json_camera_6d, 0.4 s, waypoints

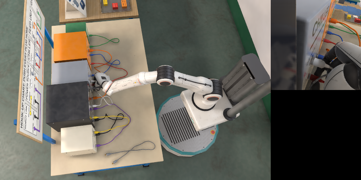R -315 -36 1783, -43 39 81, -12 -92 38, 0, tips 24 52 154, 26 81 157, 9 64 89, -14 61 80, -31 59 72. Base. Camera 1683, 3 -38 -93
{"arm": {"position": [-0.315, -0.036, 1.783], "rotation": [-0.893, -0.063, -0.446, -0.123, -0.918, 0.376], "gripper": 0.000, "thumb": [0.024, 0.052, 0.154], "index": [0.026, 0.081, 0.157], "middle": [0.009, 0.064, 0.089], "ring": [-0.014, 0.061, 0.080], "little": [-0.031, 0.059, 0.072]}, "base": [0.000, 0.000, 0.000]}

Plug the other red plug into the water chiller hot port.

{"arm": {"position": [-0.314, -0.034, 1.781], "rotation": [-0.893, -0.057, -0.445, -0.128, -0.919, 0.374], "gripper": 0.013, "thumb": [0.025, 0.041, 0.156], "index": [0.025, 0.092, 0.157], "middle": [0.009, 0.061, 0.102], "ring": [-0.014, 0.058, 0.092], "little": [-0.030, 0.056, 0.080]}, "base": [0.000, 0.000, 0.000]}
